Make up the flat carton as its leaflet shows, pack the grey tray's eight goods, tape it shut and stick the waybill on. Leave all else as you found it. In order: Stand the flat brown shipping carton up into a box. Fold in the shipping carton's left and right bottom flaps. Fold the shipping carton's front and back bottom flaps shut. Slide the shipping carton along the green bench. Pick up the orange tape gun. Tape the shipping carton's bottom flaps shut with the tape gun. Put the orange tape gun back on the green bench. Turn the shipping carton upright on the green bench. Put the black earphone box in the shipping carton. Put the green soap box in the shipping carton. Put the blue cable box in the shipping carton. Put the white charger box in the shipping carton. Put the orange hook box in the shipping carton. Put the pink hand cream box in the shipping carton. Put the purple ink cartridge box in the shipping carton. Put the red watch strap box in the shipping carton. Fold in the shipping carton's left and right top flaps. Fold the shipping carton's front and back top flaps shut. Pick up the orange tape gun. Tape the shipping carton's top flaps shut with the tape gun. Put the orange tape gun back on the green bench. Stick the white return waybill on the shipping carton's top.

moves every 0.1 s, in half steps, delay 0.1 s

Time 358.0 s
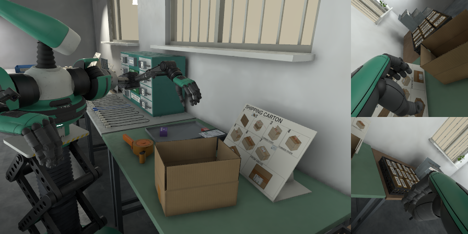C518 R434561366542591495590458489000t513543623i522550625m503550626r487551622l473553609e307532375 L514567505529593479453534582062t515492624i521415626m504415625r488414621l473412609e437556595

Rt501502500 L460468404482500508500
L463474410482500508500
L478482444487500505500
L492494482
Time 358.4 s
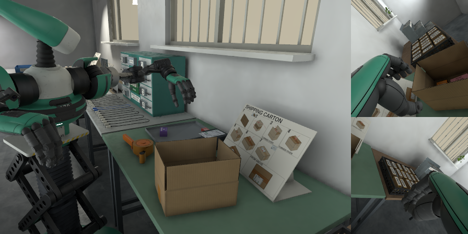C518 R434561366542591495590458489000t513543623i522550625m503550626r487551622l473553609e307532375 L506560484524591467451541577062t515492624i521415626m504415625r488414621l473412609e445547591

L500498500
hold
hold
hold
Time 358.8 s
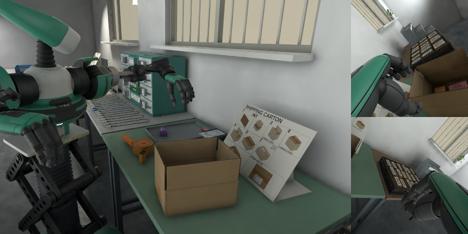C518 R434561366542591495590458489000t513543623i522550625m503550626r487551622l473553609e307532375 L505559482523591465450542576062t515492624i521415626m504415625r488414621l473412609e446546591

hold
hold
L500500503501500499500
hold
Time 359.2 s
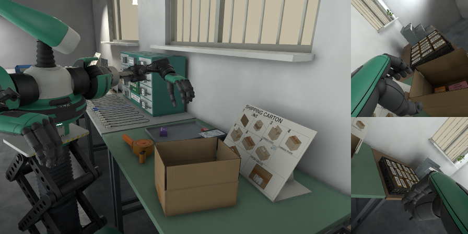C518 R434561366542591495590458489000t513543623i522550625m503550626r487551622l473553609e307532375 L505559481523591465450542576062t515492624i521415626m504415625r488414621l473412609e446546591

L500498500501500499500
L500498500503500500500
L500498500503500500500
L500498500503502497500
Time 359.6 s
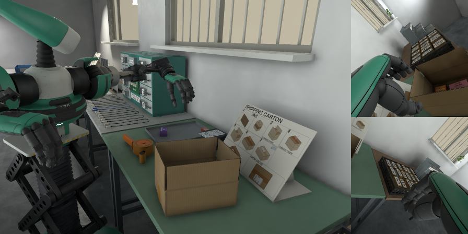C518 R434561366542591495590458489000t513543623i522550625m503550626r487551622l473553609e307532375 L505559482524591466451541577062t515492624i521415626m504415625r488414621l473412609e446546590

Re501500501 L499498499503502497500e500488500
L499498499504500498500
L498500496504500498500
L497496494503502497500
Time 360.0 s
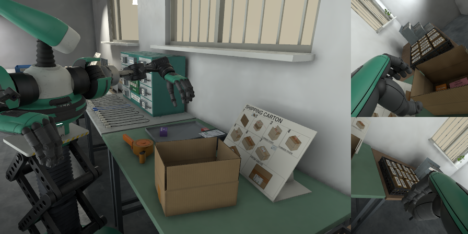C518 R434561366542591495590458489000t513543623i522550625m503550626r487551622l473553609e307532375 L505559482525591468452540578062t515492624i521415626m504415625r488414621l473412609e446544590

L497498494
L497498494503502500500
L497498492504504498500
L495498490
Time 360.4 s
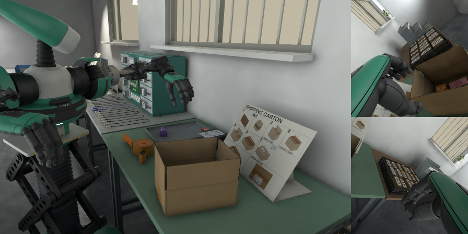C518 R434561366542591495590458489000t513543623i522550625m503550626r487551622l473553609e307532375 L505559480525592470454539580062t515492624i521415626m504415625r488414621l473412609e448543590

L494498489501502499500
L494498489501504499500
L494500489
L494500489500504500500e507504495
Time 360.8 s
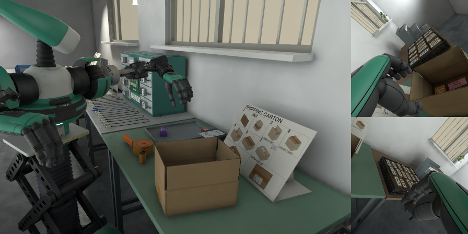C518 R434561366542591495590458489000t513543623i522550625m503550626r487551622l473553609e307532375 L503558478526592470456538581062t515492624i521415626m504415625r488414621l473412609e449541588

L494500489e507502495
L494500489499502501500e504498496
L494496489497502500500e503494497
L494500492499502501500e501498499
